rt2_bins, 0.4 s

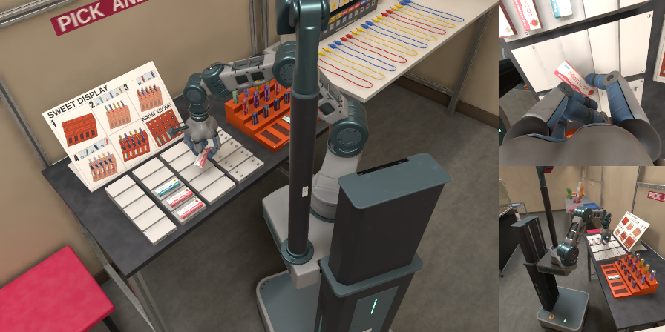R 396 314 941, 5 6 -100, 84 -55 1, 0, tips 0 23 127, 22 0 160, 0 -18 94, -22 0 160. Base. Camera -615 425 1875, 68 -18 -71, -31 -95 -6

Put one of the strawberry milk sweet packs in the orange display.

0 142 59 125 123 124 183 255 128 128 128 128 128 128 128 128 128 128 128 128 128 128 128
